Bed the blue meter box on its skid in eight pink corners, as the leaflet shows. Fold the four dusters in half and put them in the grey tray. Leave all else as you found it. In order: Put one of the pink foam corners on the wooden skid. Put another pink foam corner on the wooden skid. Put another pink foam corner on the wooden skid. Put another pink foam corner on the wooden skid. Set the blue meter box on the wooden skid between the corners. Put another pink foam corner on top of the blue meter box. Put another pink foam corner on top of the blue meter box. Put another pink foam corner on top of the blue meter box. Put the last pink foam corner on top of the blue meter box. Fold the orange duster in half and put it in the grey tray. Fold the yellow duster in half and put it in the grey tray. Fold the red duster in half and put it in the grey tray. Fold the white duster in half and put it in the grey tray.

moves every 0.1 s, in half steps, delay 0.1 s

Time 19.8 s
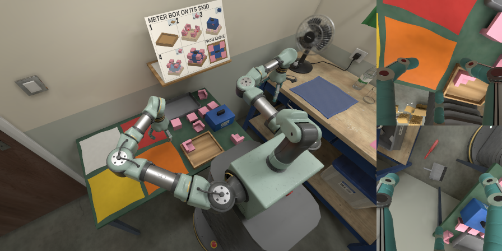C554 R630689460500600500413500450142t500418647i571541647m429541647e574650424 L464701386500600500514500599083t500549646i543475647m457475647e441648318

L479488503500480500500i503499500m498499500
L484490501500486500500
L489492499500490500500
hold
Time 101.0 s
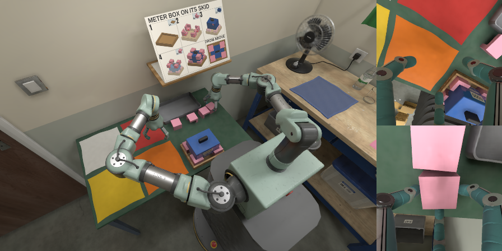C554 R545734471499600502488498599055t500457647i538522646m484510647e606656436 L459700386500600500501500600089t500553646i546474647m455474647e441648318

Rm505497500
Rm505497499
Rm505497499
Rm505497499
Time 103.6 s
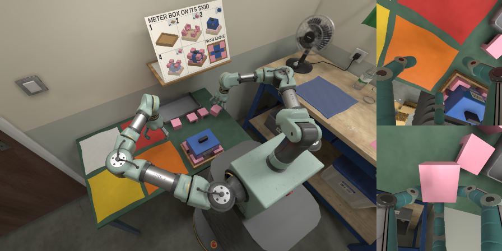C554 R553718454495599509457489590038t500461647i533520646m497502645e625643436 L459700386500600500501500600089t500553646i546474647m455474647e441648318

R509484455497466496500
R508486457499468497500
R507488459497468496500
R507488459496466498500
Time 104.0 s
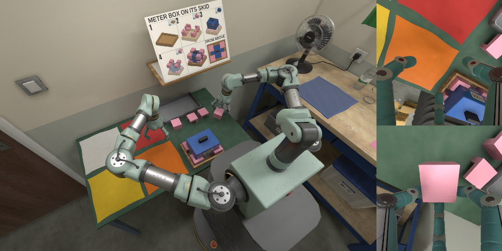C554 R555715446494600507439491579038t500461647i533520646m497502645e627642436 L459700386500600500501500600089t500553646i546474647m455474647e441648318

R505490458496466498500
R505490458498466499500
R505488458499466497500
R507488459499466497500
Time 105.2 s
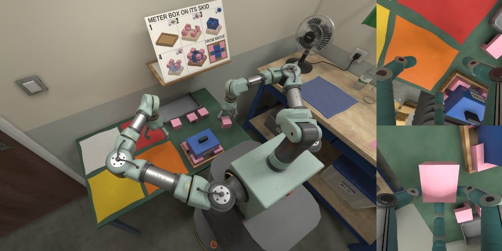C554 R557710424496600501404496527037t500462647i533520646m497502645e628640435 L459700386500600500501500600089t500553646i546474647m455474647e441648318

R503490457499468497500
R501490456498468499500
R497492447498474499500
R492494438498480499500
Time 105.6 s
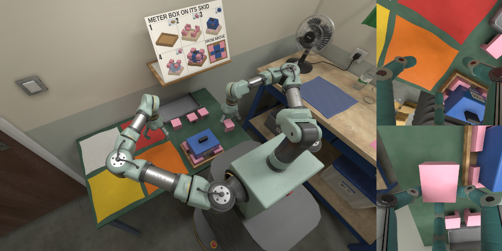C554 R558709416497600499400497507037t500462647i533519646m497502645e626639435 L459700386500600500501500600089t500553646i546474647m455474647e441648318

R482496427
R473498418
R467500413500498500500
R465500416
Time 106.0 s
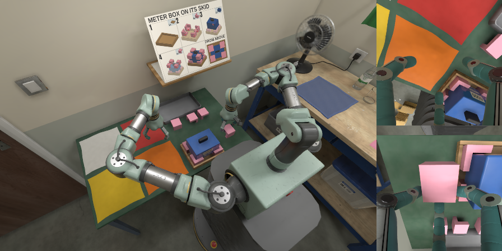C554 R554709403498600499400498501037t500462647i533519646m497502645e615636434 L459700386500600500501500600089t500553646i546474647m455474647e441648318

R462502428
R458502444
R459502462
R460502478t500503499i496498499m502498499
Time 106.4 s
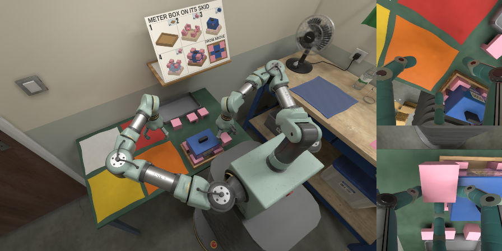C554 R546709391498600499400498500037t500462647i533519646m497502645e601634432 L459700386500600500501500600089t500553646i546474647m455474647e441648318

R467502486
R475502492
hold
R496498498
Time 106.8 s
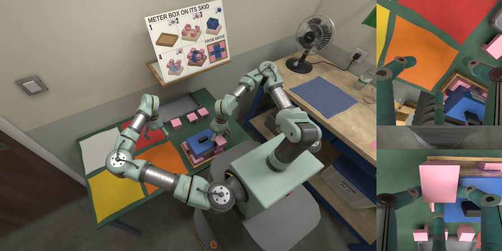C554 R540710389498600499400498500037t500462646i533520646m497501645e596634430 L459700386501600500501500600089t500553646i546474647m455474647e441648318

hold
hold
hold
R500500500
R499502502502502501500
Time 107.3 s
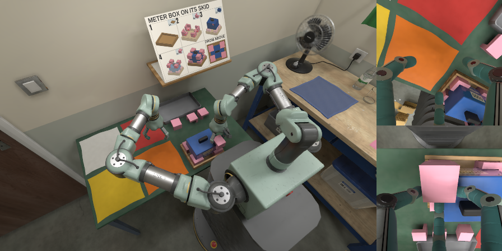C554 R540710389498600499400498500037t500462646i533520646m497501645e595634430 L459700386501600500501500600089t500553646i546474647m455474647e441648318

R496504503
R496504503
R496504503503502499500
R497502501
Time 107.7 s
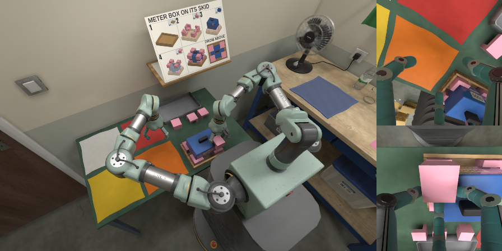C554 R539711389498600500400498501037t500462646i532520646m497501645e594635430 L459700386501600500501500600089t500553646i546474647m455474647e441648318

R496502500e495512502
R496502500t500505499i496497500m503499499
R497504501
hold
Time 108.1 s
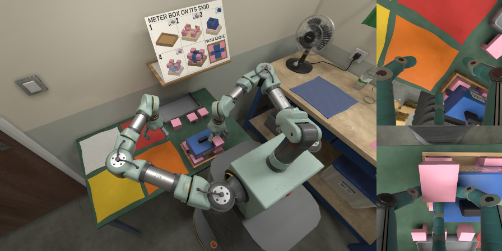C554 R538712390498600501400498501036t500462646i532519646m498501645e593636430 L459700386500600500501500600089t500553646i546474647m455474647e441648318

hold
R501498498
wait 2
Rt500502500i499499500m501499500
Rt500499500i500501500m501500500
Rt500498500i502501500m499501500
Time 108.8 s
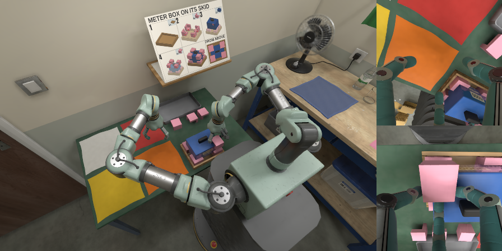C554 R538712390498600501400498501036t500461646i532519646m497501646e593636430 L459700386500600500501500600089t500553646i546474647m455474647e441648318

Rt500497500i503502500m497502500
Rt500497500i504502500m496502500
Rt500493500i507504500m489507500
Rt500485500i515508500m475515501
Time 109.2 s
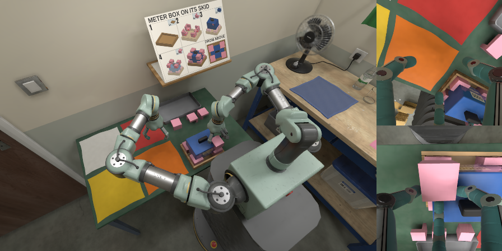C554 R537712390498600501400498501045t500457646i535521646m493503646e593636430 L459700386501600500501500600089t500553646i546474647m455474647e441648318

Rt500488500i514507500m469518501
Rt500495500i513506500m472517501
Rt500503500i506503500m482511500
Rt500506500i499499500m488507499
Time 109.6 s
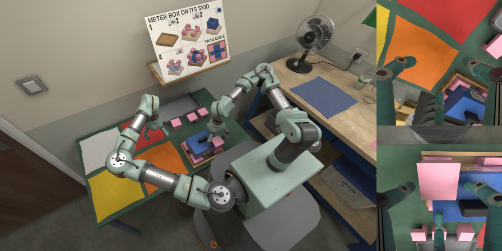C554 R538712390498600501400498501087t500447646i550529647m462522647e593636430 L459700386501600500501500600089t500553646i546474647m455474647e441648318

Ri494497500m494503499
Ri493496500m499501500
Ri494496500m501499500
Ri495497500
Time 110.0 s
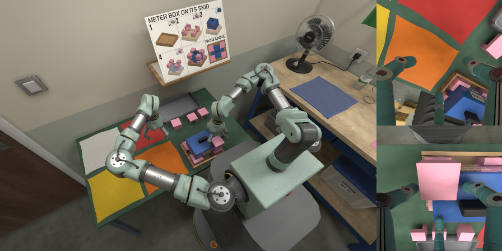C554 R538712390498600501400498501083t500452646i544526647m458525646e593636430 L459700386501600500501500600089t500553646i546474647m455474647e441648318

Ri496498500
R503492499
R503482499
R503466499
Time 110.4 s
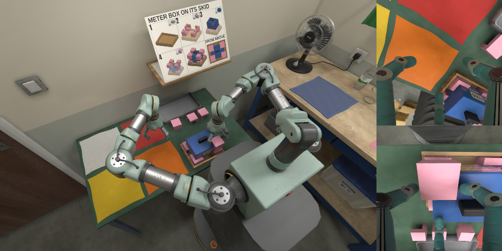C554 R538711390498600501400498501080t500452646i541524647m458524646e593635430 L459700386501600500501500600089t500553646i546474647m455474647e441648318

R504450500i501500500
R505444504500496500500
R503448512502488501500
R502462523502480501500
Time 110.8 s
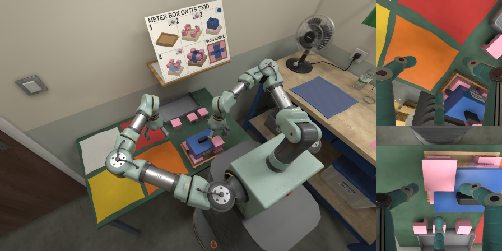C554 R538703390498600501400498499080t500452646i541524647m458524646e596629429 L459700386501600500501500600089t500553646i546474647m455474647e441648318

R500480536503472499500
R501494543503468499500i501501500
R502502546504464500500
R502502546504464500500
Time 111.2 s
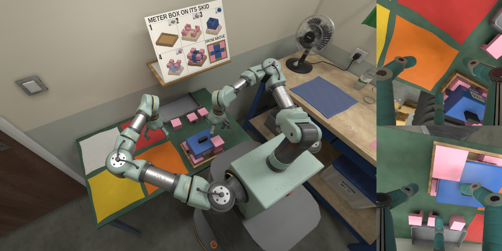C554 R537700398498600502402498480081t500452646i542524646m458524646e599631430 L459700386501600500501500600089t500553646i546474647m455474647e441648318

R502502546504464500500
R500502545505464498500t500499500m499501500
R500502545505464498500e514538513
R500502545504464500500e510540512
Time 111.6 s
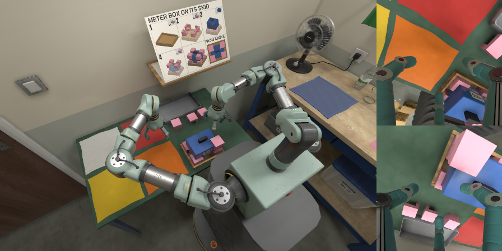C554 R537701406498600504409500458081t500451646i542524646m458524646e602636432 L459700386500600500501500600089t500553646i546474647m455474647e441648318

R500502547504464500500
R501502547504464500500
R502504546504464500500
R500502545504462500500
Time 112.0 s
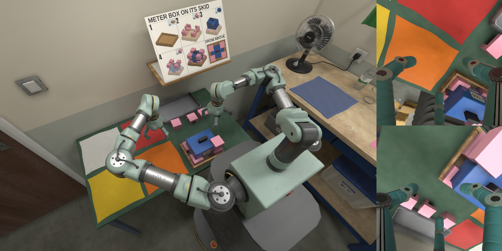C554 R537702415497600506421501438082t500451646i542524646m457525646e605641434 L459700386500600500501500600089t500553646i546474647m455474647e441648318

R500502545504462500500
R500502545506464501500t500499500i501501500
R500504545506464501500
R500510547504468500500
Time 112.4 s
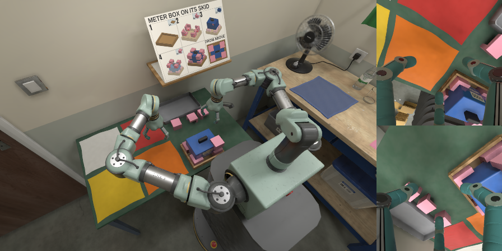C554 R536703423495600508438504422083t500450646i543525646m457525646e607646435 L459700386501600500501500600089t500553646i546474647m455474647e441648318

R495524551504474500500
R492540556504484500500
R489558559504492502500
R487564558504498502500
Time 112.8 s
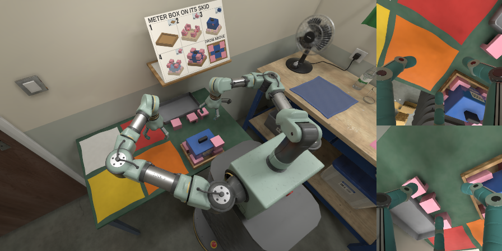C554 R535710433494599510448505415083t500450646i543525646m457525646e608655436 L459700386500600500501500600089t500553646i546474647m455474647e441648318

R489562555
R491552547504500502500
R493542537
R494532526503500504500
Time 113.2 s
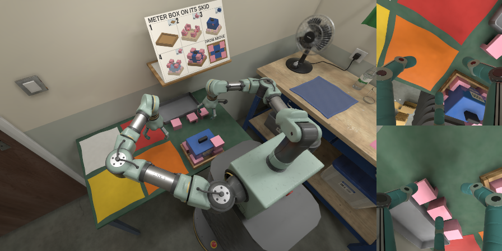C554 R532720443494599511448506415083t500450646i543525646m457525646e607664436 L459700386500600500501500600089t500553646i546474647m455474647e441648318

R497522521
R498514513
hold
R500500500
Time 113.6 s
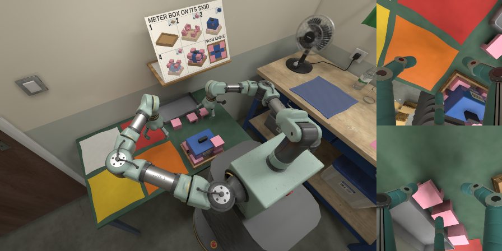C554 R531724446493599511448506415083t500450646i543525646m457525646e606667435 L459700386500600500501500600089t500553646i546474647m455474647e441648318

hold
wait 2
R502502501499500497500
R500506504497500496500
R496512507494500495500
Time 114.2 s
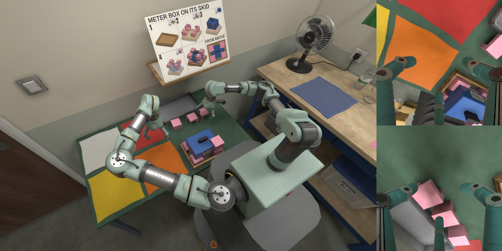C554 R531725446494599511448506415083t500450646i543525646m457525646e605667435 L459700386500600500501500600089t500553646i546474647m455474647e441648318

R496516509489500495500
R495518511489502495500
R496520509489500495500
R496526507492500494500
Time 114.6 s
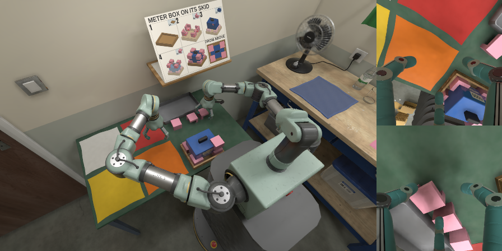C554 R530728448497600504448502415083t500450646i543525646m457525646e601669434 L459700386500600500501500600089t500553646i546474647m455474647e441648318

R498528504494500495500
R502526501495500496500
R502516501
hold
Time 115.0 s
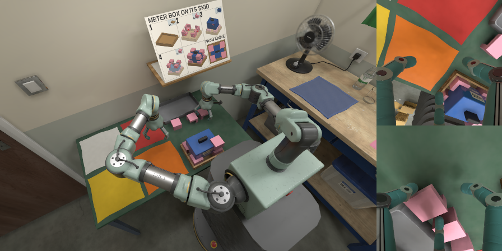C554 R530733449501600501448501415083t500450646i543525646m457525646e599672433 L459700386500600500501500600089t500553646i546474647m455474647e441648318

R503500499
hold
hold
Rt500505500i496497500m504497500
hold
